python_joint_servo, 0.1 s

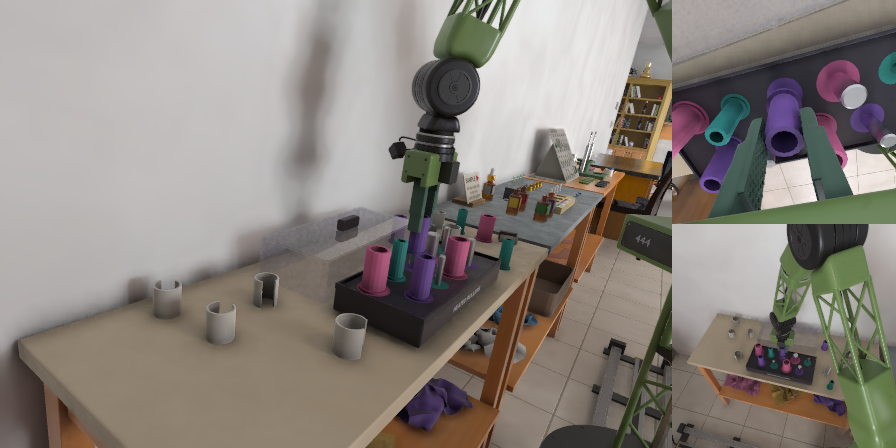R joints 3 37 126 0 17 43, 688 -27 113, 0 0 -100, -72 -69 0, 30. Torso joints 654. Base. Camera 979 675 332, -19 -94 -29, -98 16 11
arm.servo_j([0.044, 0.638, 2.203, 0.004, 0.301, 0.755])
arm.gripper.move(0.030)
torso.move(0.654)
base.move(0.000, 0.000, 0.000)

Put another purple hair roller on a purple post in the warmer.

arm.servo_j([0.044, 0.669, 2.210, 0.004, 0.263, 0.755])
arm.gripper.move(0.024)
